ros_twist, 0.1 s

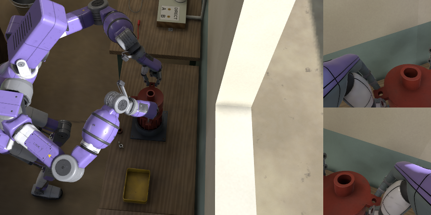R 601 -74 990, 3 34 -94, 100 -2 3, 8, tips 15 32 124, 15 64 125, 6 44 63, -10 42 56. L 602 65 992, 3 -34 -94, -100 -1 -3, 8, tips 15 -31 124, 16 -63 125, 6 -45 63, -10 -43 56. Base. Camera 660 -949 2404, -1 54 -84, 100 7 4

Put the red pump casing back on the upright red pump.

right_twist: {linear: {x: 0.000, y: 0.004, z: -0.006}, angular: {x: 0.00, y: 0.00, z: 0.00}}
right_gripper: {position: 0.000}
right_thumb: {thumb_x: 0.000, thumb_y: 0.000, thumb_z: 0.000}
right_index: {index_x: 0.000, index_y: 0.000, index_z: 0.000}
right_middle: {middle_x: 0.000, middle_y: 0.000, middle_z: 0.000}
right_ring: {ring_x: 0.000, ring_y: 0.000, ring_z: 0.000}
left_twist: {linear: {x: 0.000, y: -0.002, z: -0.007}, angular: {x: 0.00, y: 0.00, z: 0.00}}
left_gripper: {position: 0.000}
left_thumb: {thumb_x: 0.000, thumb_y: 0.000, thumb_z: 0.000}
left_index: {index_x: 0.000, index_y: 0.000, index_z: 0.000}
left_middle: {middle_x: 0.000, middle_y: 0.000, middle_z: 0.000}
left_ring: {ring_x: 0.000, ring_y: 0.000, ring_z: 0.000}
cmd_vel: {linear: {x: 0.000, y: 0.000}, angular: {z: 0.00}}
